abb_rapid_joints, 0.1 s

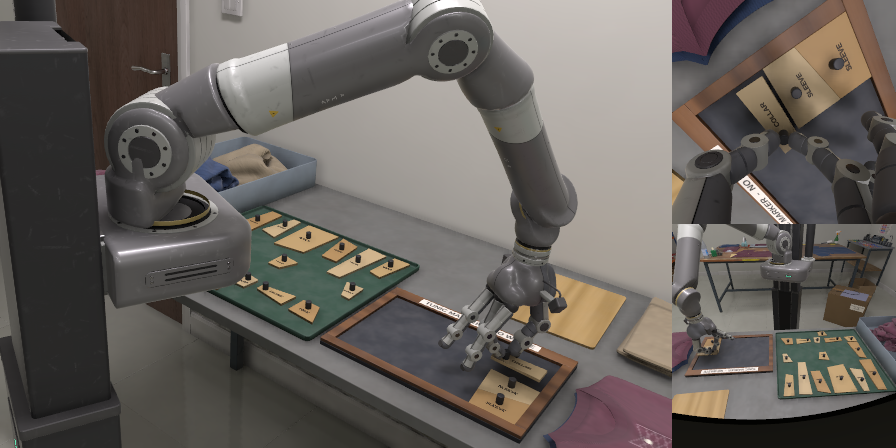R joints 37 59 29 91 -51 50 -170, 621 -165 62, -3 1 -100, -97 23 3, 8, tips 0 -17 175, 30 94 177, 0 14 178, -30 108 170. Torso joints 857. Base. Camera -195 -849 713, 49 77 -40, 86 -51 8
MoveAbsJ [37.4,58.6,29.4,91.2,-51.3,49.7,-169.8], vmax, fine, tool0;
g_MoveTo 7.7;
Set_thumb [0.0,-16.7,175.4];
Set_index [30.3,93.8,176.6];
Set_middle [0.0,14.4,178.0];
Set_ring [-30.3,107.7,170.5];
Set_torso [856.9];
Set_base [0.0,0.0,0.0];

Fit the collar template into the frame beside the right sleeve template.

MoveAbsJ [37.1,59.7,28.9,90.5,-51.7,48.6,-169.2], vmax, fine, tool0;
g_MoveTo 0.0;
Set_thumb [0.0,-12.6,173.3];
Set_index [30.3,94.3,176.5];
Set_middle [0.0,6.2,174.9];
Set_ring [-30.3,108.3,170.4];
